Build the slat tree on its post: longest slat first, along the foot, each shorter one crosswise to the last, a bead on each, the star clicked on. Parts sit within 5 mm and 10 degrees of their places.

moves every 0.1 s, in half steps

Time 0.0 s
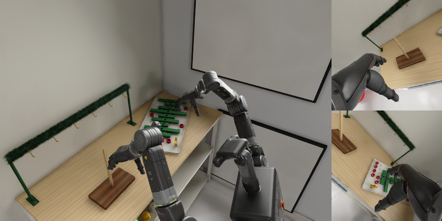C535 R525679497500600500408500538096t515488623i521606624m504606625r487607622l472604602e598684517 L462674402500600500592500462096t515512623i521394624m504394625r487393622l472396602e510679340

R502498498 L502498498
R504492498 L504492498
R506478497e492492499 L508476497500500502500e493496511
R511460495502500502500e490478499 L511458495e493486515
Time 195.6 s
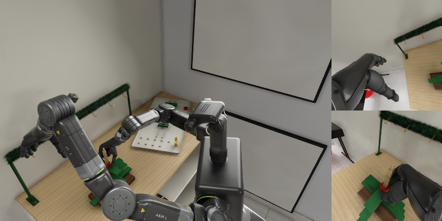C535 R427710439490590458403501524021t515521624i515570626m506545564r490543557l478541551e497693515 L401638386500600500598500479096t515512623i521394624m504394625r487393622l472396602e464649350

Ri500503500m500500506r500498507l501498506
Rm500500506r500499504l500500503
Rm500499505r500500503l500500503
Rm500499504r500500502l500500502
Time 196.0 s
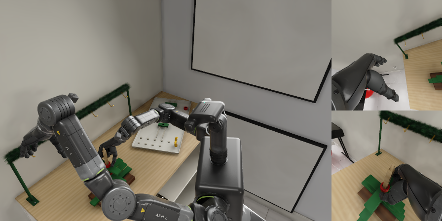C535 R427710439490590458403501524023t515520624i515573626m506544572r490541563l478540556e497693515 L401638386500600500598500479096t515512623i521394624m504394625r487393622l472396602e464649350

Rr500500502
Rr500500502
Rr500500502l500500501
R504494502r500499501
R507482515r500499501
R511468531500502500500l501499501
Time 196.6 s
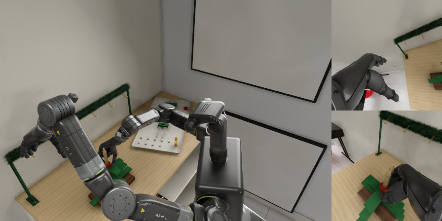C535 R427709439490590458403501524023t515520624i515573626m506543574r490540566l478540559e497693516 L401638386500600500598500479096t515512623i521394624m504394625r487393622l472396602e464649350

R521462554500506500500
R531464575500512502500
R541478596500520500500e565488558
R550494607500526500500
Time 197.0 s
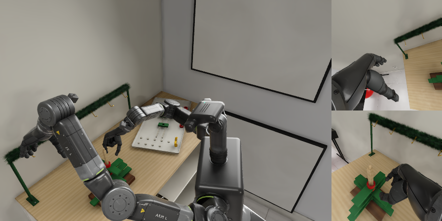C535 R432703453487590459405500531023t515520624i516573626m506543574r490540566l479539560e506691524 L401638386500600500598500479096t515512623i521394624m504394625r487393622l472396602e464649350

R556508610500532500500
R556516608502534500500
R556522606502534498500
R556522606500534498500
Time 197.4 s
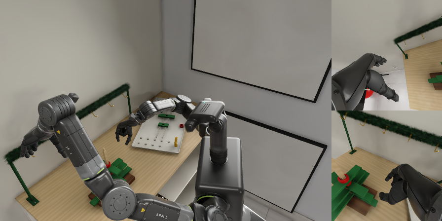C535 R443706474478590463414500551023t515520624i516573626m506543574r490540566l479539560e523692535 L401637386500600500598500479096t515512623i521394624m504394625r487393622l472396602e464649350

R556524606500536500500
R557524604500536500500e601498532
R557526604502536500500e604492526
R555526604500534498500
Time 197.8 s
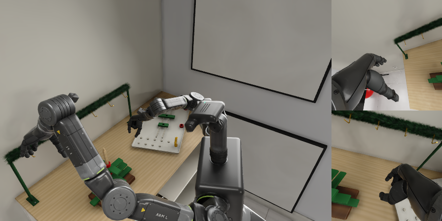C535 R453711495470590469429500570023t515520624i516573626m506543574r490540566l479539560e543692542 L401637387500600500598500479096t515512623i521394624m504394625r487393622l472396602e464649350

R555526604500534498500
R555526604500536500500
R557526604502536500500
R557526602502536500500
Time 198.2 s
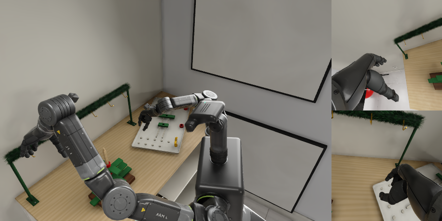C535 R463716516463590477447500585023t515520624i516573626m506543574r490540566l479539560e562690543 L401637387500600500598500479096t515512623i521394624m504394625r487393622l472396602e464649350

R557524604502536498500
R555524604500536500500
R555526604500536500500
R555528604500536500500
